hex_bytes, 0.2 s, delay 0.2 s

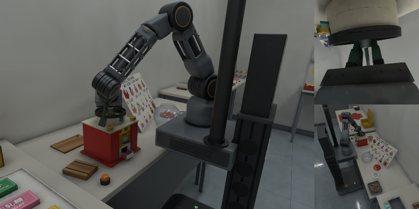R -176 254 798, -11 63 77, -99 1 -15, 23. Base. Camera 464, 2 29 96, 100 -5 0

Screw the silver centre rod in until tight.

800800800800800800934800800800
